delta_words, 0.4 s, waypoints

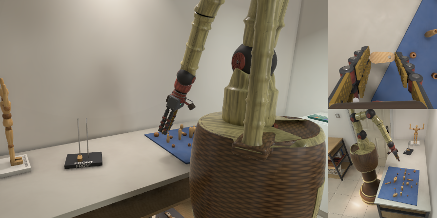R 23 377 1154, -29 94 18, 50 -1 86, 45. Base. Camera 1341, 1 24 97, 100 -3 0

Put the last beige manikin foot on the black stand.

R left 141 up 51 near 44 tipnear 1 ccw 19 close 9 B500500500
